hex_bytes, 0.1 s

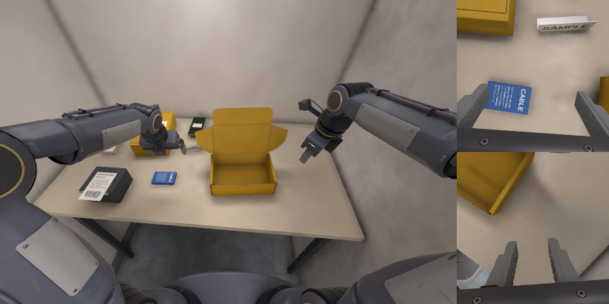R 249 428 398, -5 98 19, 74 -9 66, 36. L -217 490 472, -2 93 37, 100 0 5, 102. Base. Head 0 46. Camera 630, 0 72 69, 100 0 0

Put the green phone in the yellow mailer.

7FF806801800800800ACD90379A8568057A67F4128800800800800800
